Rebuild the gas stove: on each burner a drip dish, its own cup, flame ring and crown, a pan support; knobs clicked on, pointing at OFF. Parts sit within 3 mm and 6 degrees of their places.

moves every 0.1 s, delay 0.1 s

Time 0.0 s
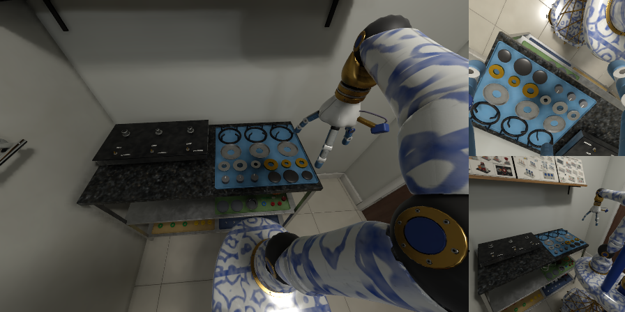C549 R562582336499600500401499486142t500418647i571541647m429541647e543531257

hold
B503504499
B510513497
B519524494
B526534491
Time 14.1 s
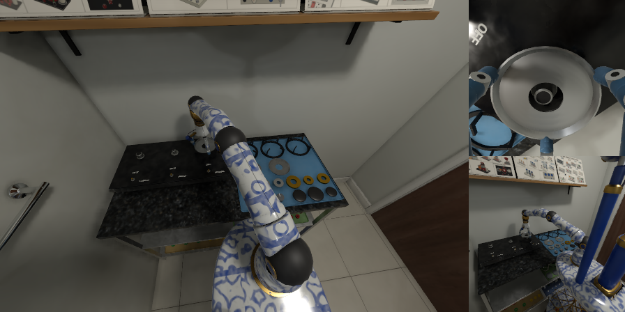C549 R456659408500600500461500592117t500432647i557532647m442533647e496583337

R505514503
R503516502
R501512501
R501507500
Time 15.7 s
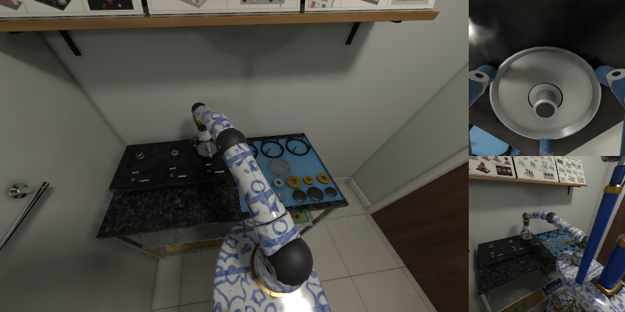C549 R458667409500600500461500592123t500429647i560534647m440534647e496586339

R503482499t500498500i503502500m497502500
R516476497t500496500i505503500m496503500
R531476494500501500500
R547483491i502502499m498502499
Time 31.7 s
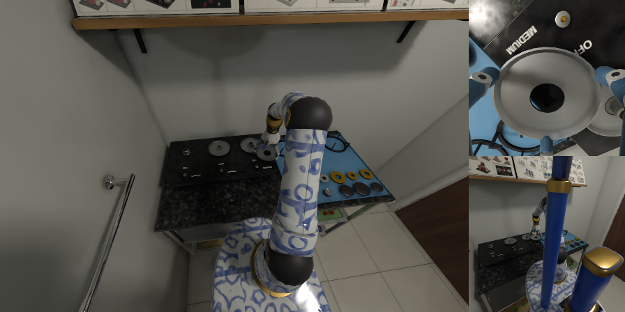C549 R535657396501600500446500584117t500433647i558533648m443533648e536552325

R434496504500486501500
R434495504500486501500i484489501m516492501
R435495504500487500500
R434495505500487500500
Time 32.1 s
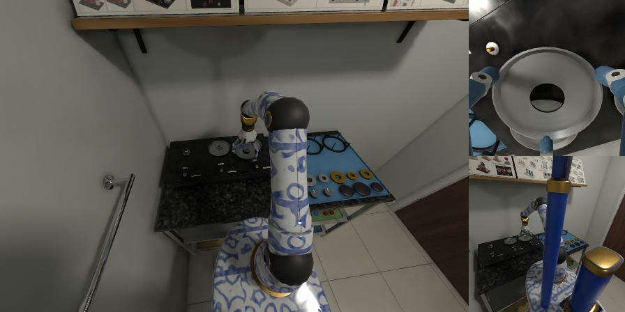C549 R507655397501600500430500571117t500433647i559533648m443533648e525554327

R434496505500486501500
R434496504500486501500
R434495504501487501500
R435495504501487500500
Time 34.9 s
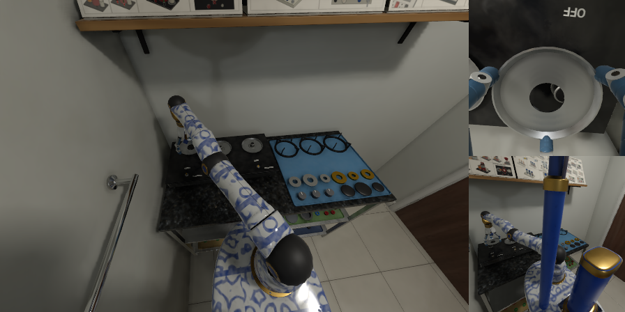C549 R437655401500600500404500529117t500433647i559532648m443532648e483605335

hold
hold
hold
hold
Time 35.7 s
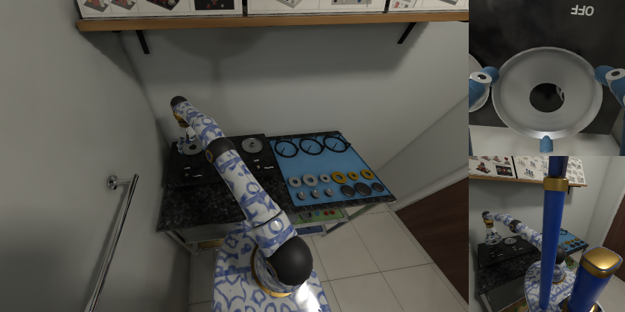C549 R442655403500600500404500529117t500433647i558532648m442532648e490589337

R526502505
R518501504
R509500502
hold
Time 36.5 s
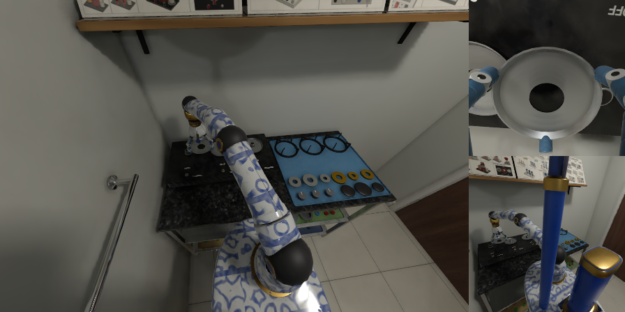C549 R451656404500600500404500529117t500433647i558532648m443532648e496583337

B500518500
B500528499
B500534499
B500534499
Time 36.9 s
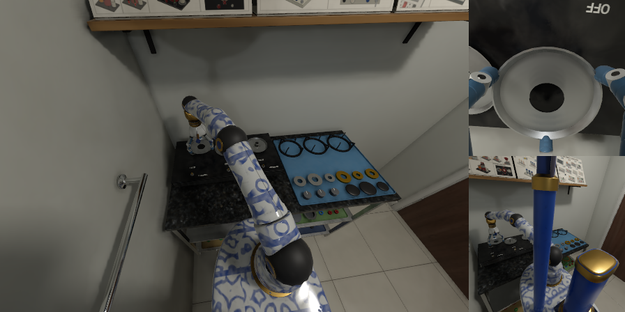C549 R451656404500600500404500529117t500433647i559532647m443532648e496583337

B500529500
B499519500
hold
hold
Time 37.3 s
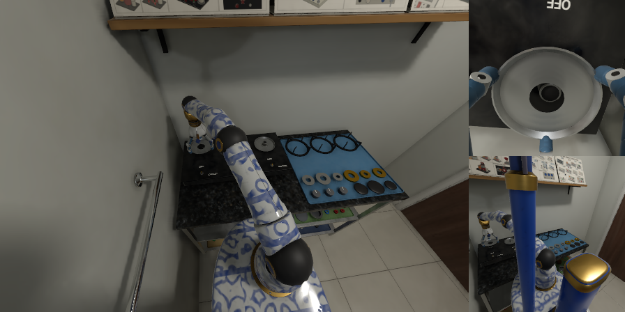C549 R451656404500600500404500529117t500433647i559532647m443532648e497583337

hold
hold
hold
hold
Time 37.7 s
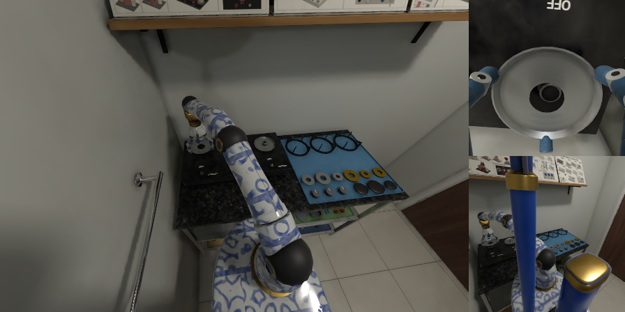C549 R451656404500600500404500529117t500433647i559532647m443532648e496583337

hold
hold
R500502499
R500505499
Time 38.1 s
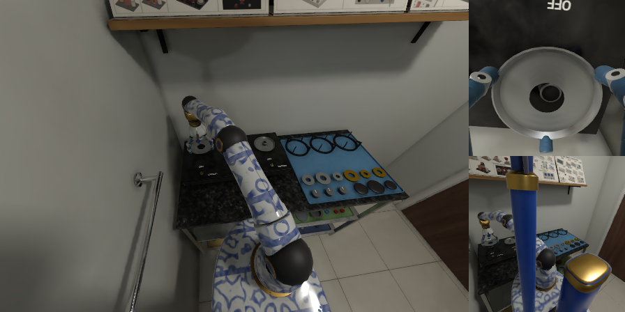C549 R451657404500600500404500529117t500433647i559532647m443532648e496583337

R500506499
R500505499
hold
hold
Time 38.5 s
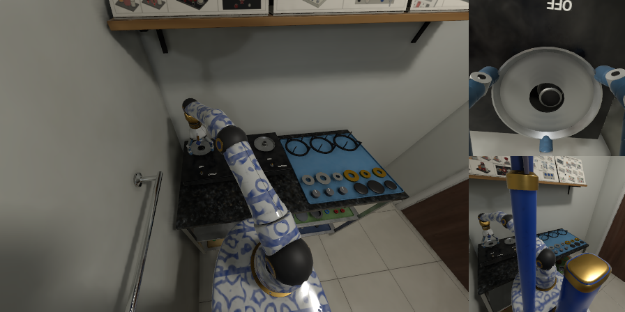C549 R451659404500600500404500529117t500433647i559532647m443532648e496583337

Ri485489501m515491501
hold
R500501501
R498504503
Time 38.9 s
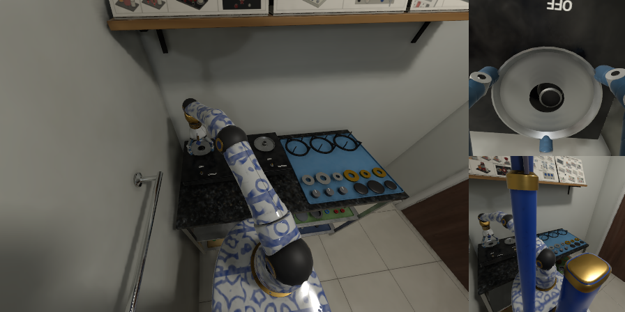C549 R451659404500600500404500529117t500433647i559532647m443532648e496583338

R495509505
R495513505
R497516503
R499512502
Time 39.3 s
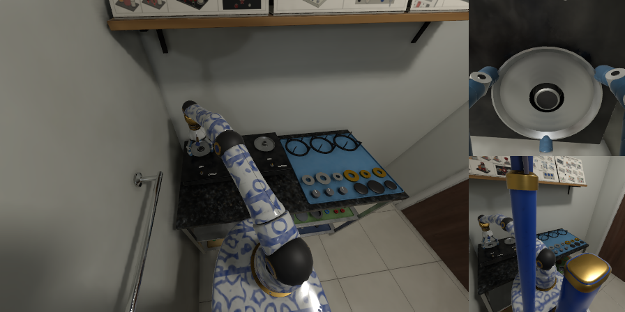C549 R449664406500600500404500529117t500433647i559532647m443532648e494590339

R500507501
R500505500
R501504500
hold
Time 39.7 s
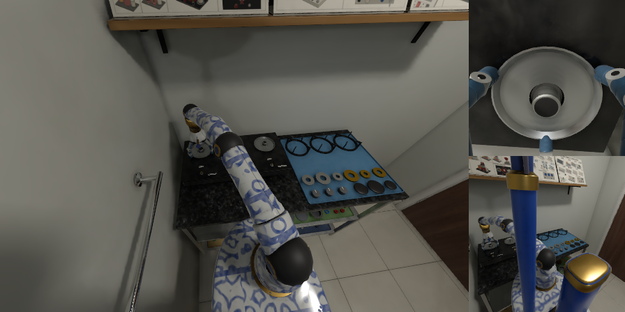C549 R449667406500600500404500529117t500433647i559532647m443532648e494591339

R500500500
hold
hold
R500500500t500509501i489492501m511493501
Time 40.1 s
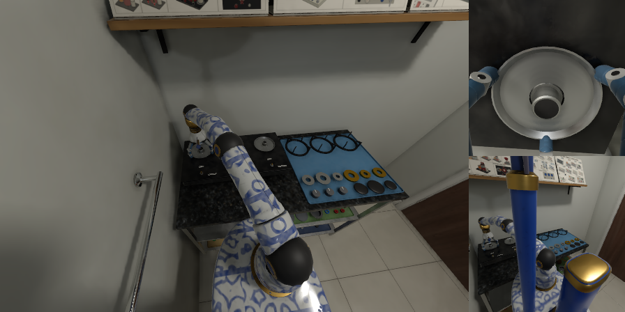C549 R449667406500600500404500529117t500433647i559532647m443532648e494591339

R500501500t500503501i496497501m504498501
Rt500499500i501500500m499500500
Rt500499500i501501500m499501500
Rt500499500i502501500m498501500
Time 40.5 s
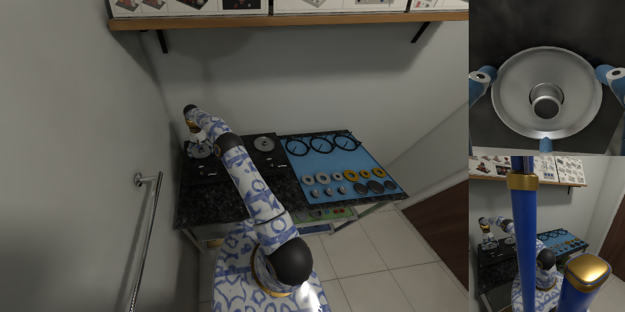C549 R449667406500600500404500529121t500431647i560533647m441533648e494591339

R500499499t500498500i502501500m498501500
R500491499t500493500i505503500m495503500
R503482499t500501500i498501500m500502499
R516475497t500512499i492498499m506498498
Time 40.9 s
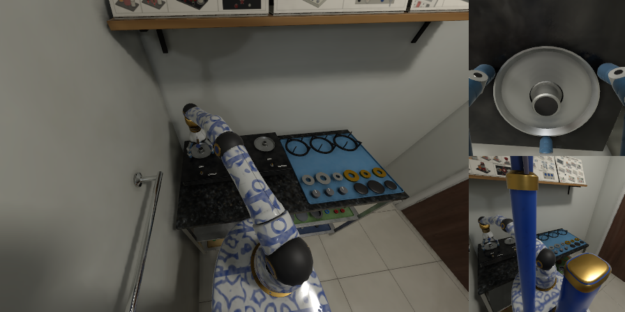C549 R449664406500600500404500529129t500426647i564535647m438535648e495589339

R531473494500501500500t500515499i490496499
R547480490t500511499i491495499m508495499
R557490487499501500500t500505500i490494500m510494500
R562497486499502500500t500503500i495497500m505497500
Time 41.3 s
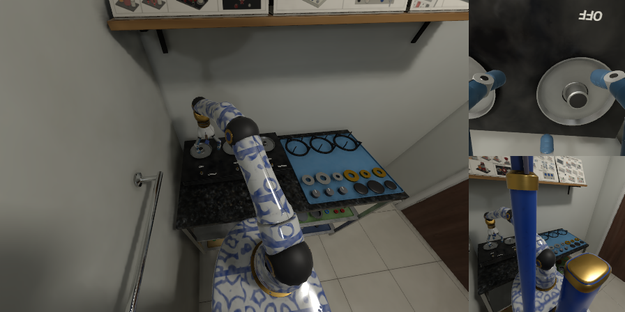C549 R467656402499600500405499530102t500442646i551530646m448530646e508569335

R563500486t500504500i495497500m505497500
R563502486499502499500t500500501i499499500m501499500
R563503487499502499500t500501501i491495500m509495500
R562503487t500498500i498499500m502499500
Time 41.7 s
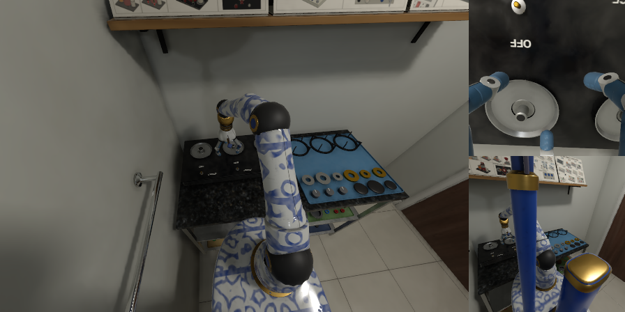C549 R495656397500600501406499533094t500443647i546527646m453527646e523556329

R562502487499502500500t500504499
R562502487t500503499i498499500m503499500
R562503487499502499500t500508499i491495499m510494499
R562503486499502499500t500500501i501500500m500500501
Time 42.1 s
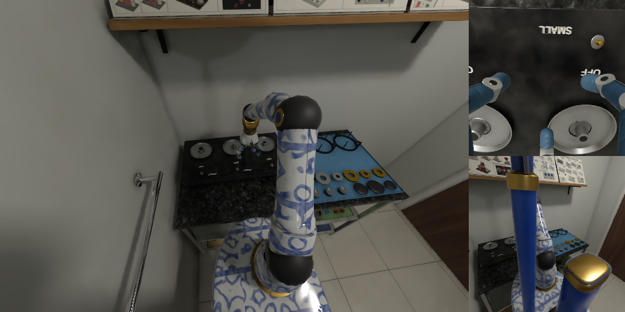C549 R522658391499600500407499536084t500447646i542524646m458524646e536551323

R562503486t500500501i504502500m496502500
R562503487500502499500t500498500
R562503487i503502500
R562503486499502500500
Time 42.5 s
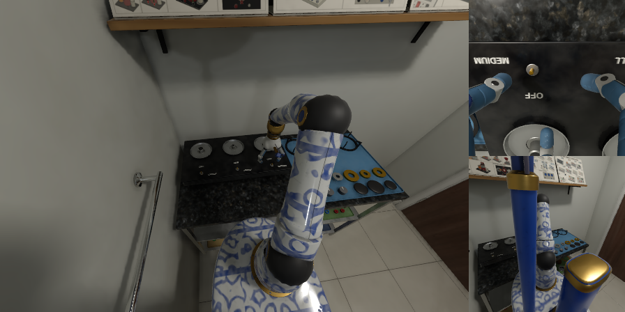C549 R549659386500600501407500538089t500447647i545526646m455526646e547548318

R562503487499502500500
R562503487
R561503487500502499500
R561503486
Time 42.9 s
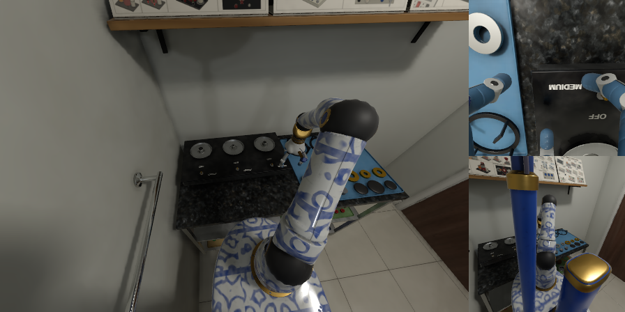C549 R576661380499600500408499540089t500447646i545526646m454526646e558550316

R562503487500502499500
R561505487500502500500
R561508487500502500500
R559515487500502499500
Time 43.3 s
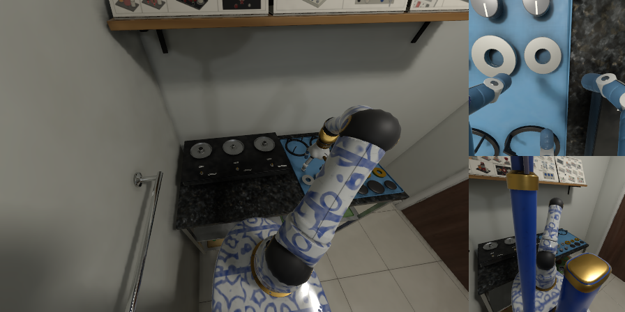C549 R603663375499600500410499543089t500447646i545526646m454526646e571555314

R553522489500502499500
R539529492
R525533495500501499500
R512528498
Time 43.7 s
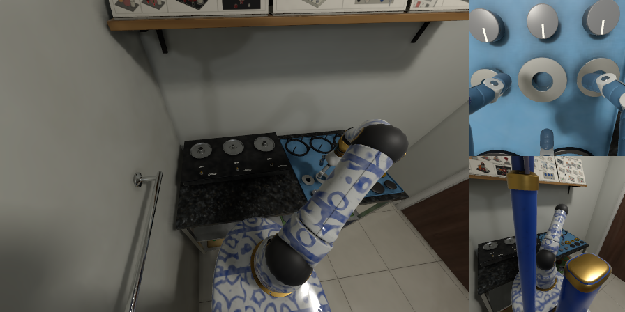C549 R621675371499600500410499544089t500447646i545526646m454526646e581566316

R504519500
R500509500
R499503500
hold
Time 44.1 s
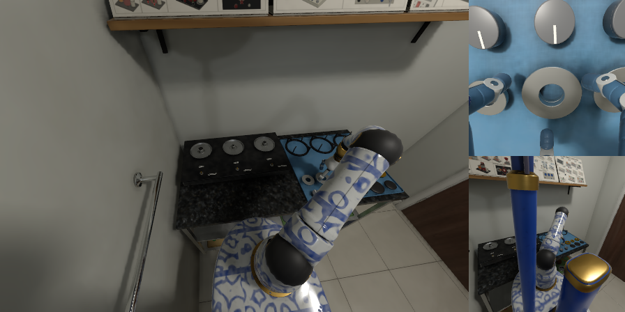C549 R622680371500600500411500545089t500447646i545526646m454526646e583569318

hold
R497502500
R495505500
R496508500
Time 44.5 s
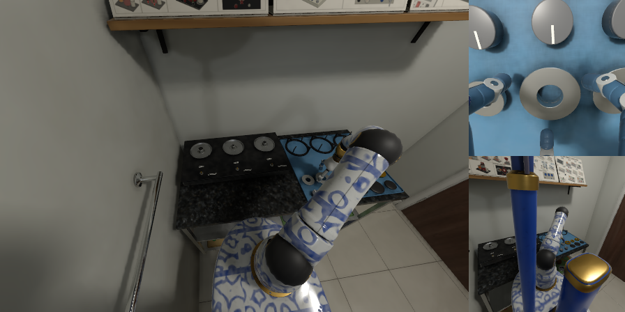C549 R621681371500600500411500545089t500447646i545526646m454526646e583569318

R498509500
R499509500
R500507500t500503500i497499500m503498500
Rt500509500i492496500m508496500
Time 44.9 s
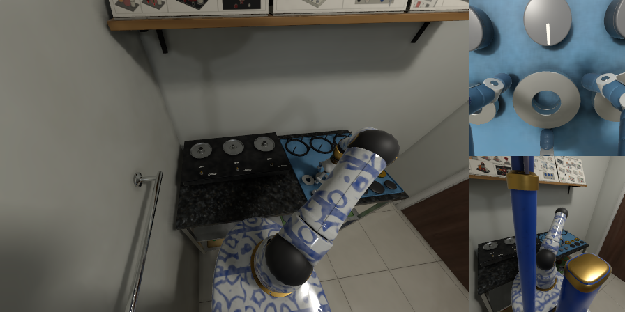C549 R621685371500600500411500545089t500448646i545526646m455526646e583570319

R500501500t500512500i490494500m511494500
R500501500t500504500i495497500m505497500
Ri500499500m500499500
Rt500505499i494496499m506496499
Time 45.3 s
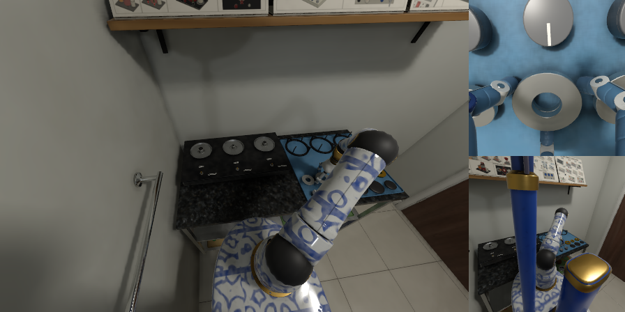C549 R621685371500600500411500545075t500454647i539523646m461523646e584571319

Rt500511498i487492497m513493497
Rt500515497i482489496m518490496
R500498499
R500490499i483490496
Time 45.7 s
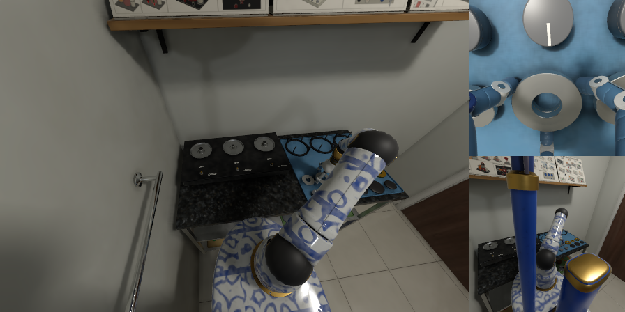C549 R621685371500600500411500545072t500456646i538521646m463522646e583571319

R498480500500501500500i483491496
R490468503500503500500
R479460505500506500500
R463462509500509500500
